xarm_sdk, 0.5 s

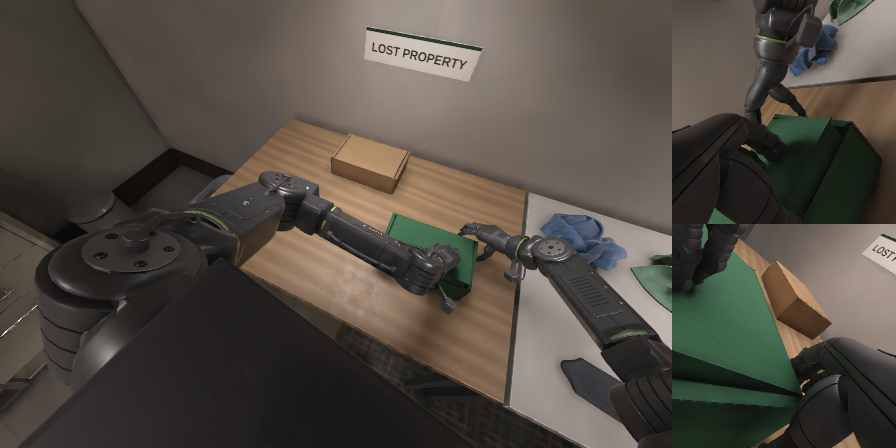R 618 -72 56, 10 22 -97, 42 88 24, 68, tips 12 -1 105, 18 80 105, 3 79 105, -11 80 102, -23 81 89. L 473 -28 98, 18 -6 -98, -93 32 -19, 70, tips 13 1 105, 18 -82 106, 3 -82 105, -11 -77 102, -23 -78 90. Base. Head 35 55. Camera 114 41 680, 46 32 -82, 57 -82 0
right.set_servo_cartesian([617.9, -72.2, 56.4, 165.9, -0.1, 154.6])
right.set_gripper_position(716)
right.move_thumb(12.2, -0.9, 104.8)
right.move_index(17.7, 79.7, 105.2)
right.move_middle(3.2, 79.4, 105.3)
right.move_ring(-10.7, 80.0, 102.1)
right.move_little(-22.8, 80.9, 89.4)
left.set_servo_cartesian([473.4, -27.9, 97.8, -169.0, -0.1, -108.9])
left.set_gripper_position(738)
left.move_thumb(13.2, 0.7, 104.9)
left.move_index(17.9, -81.9, 105.5)
left.move_middle(3.2, -81.9, 104.8)
left.move_ring(-10.9, -77.3, 102.0)
left.move_little(-23.0, -78.4, 90.5)
base.move(0.0, 0.0, 0.0)
head.move(34.6, 55.4)

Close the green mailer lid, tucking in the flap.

right.set_servo_cartesian([617.8, -72.5, 56.5, 165.9, -0.1, 154.6])
right.set_gripper_position(712)
right.move_thumb(12.3, -0.8, 104.9)
right.move_index(17.8, 79.6, 105.2)
right.move_middle(3.3, 79.6, 105.3)
right.move_ring(-10.7, 80.2, 102.1)
right.move_little(-22.8, 81.1, 89.5)
left.set_servo_cartesian([469.9, -28.5, 82.7, -174.1, 0.1, -108.8])
left.set_gripper_position(701)
left.move_thumb(13.3, -0.1, 104.9)
left.move_index(18.3, -78.5, 106.2)
left.move_middle(3.2, -78.9, 105.8)
left.move_ring(-10.8, -76.8, 102.0)
left.move_little(-23.1, -78.6, 90.3)
base.move(0.1, 0.1, 0.0)
